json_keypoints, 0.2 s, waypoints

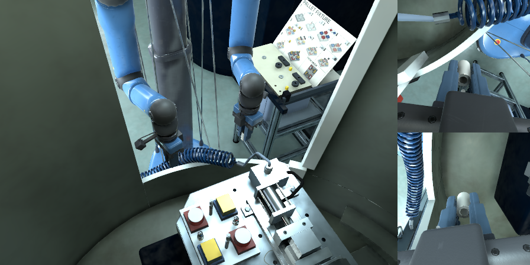R 352 -195 392, 7 1 -100, 98 20 7, 19. L 358 83 388, 5 -3 -100, -98 -21 -4, 19. Base. Camera 916 -361 1252, -57 27 -78, 43 90 0
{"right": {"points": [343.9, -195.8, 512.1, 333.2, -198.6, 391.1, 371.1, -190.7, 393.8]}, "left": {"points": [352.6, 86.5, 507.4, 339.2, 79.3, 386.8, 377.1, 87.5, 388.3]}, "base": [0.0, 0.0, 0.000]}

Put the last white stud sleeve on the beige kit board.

{"right": {"points": [338.7, -195.2, 507.0, 331.7, -197.6, 386.3, 359.8, -191.7, 388.0]}, "left": {"points": [353.0, 86.5, 507.3, 344.5, 80.4, 386.9, 372.5, 86.4, 388.0]}, "base": [0.1, -0.1, 0.000]}
